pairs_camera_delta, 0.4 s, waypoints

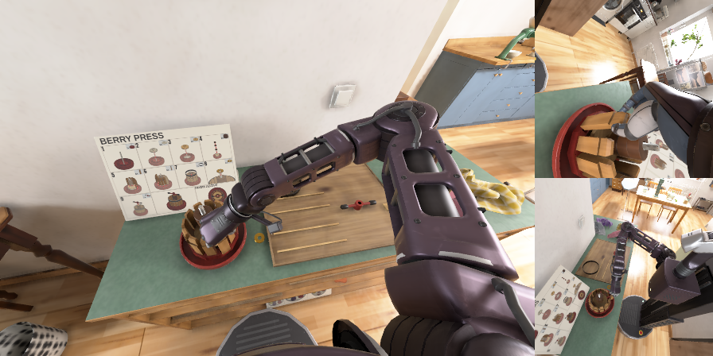R -120 149 444, -22 45 87, -77 46 -44, 10, tips 13 23 104, 13 54 105, 5 38 52, -9 36 47, -18 35 43. Base. Camera 1387, 0 -68 -74

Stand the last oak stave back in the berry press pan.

position x=-5 y=-4 z=+4 rotation rx=+0.2 ry=-0.1 rz=-0.3 grip=-10 thumb thumb_x=+2 thumb_y=+13 thumb_z=-3 index index_x=+2 index_y=-12 index_z=-4 middle middle_x=+0 middle_y=+0 middle_z=+0 ring ring_x=+0 ring_y=+0 ring_z=+0 little little_x=+0 little_y=+0 little_z=+0 | base forward=+0 left=-1 turn_left=+0.0
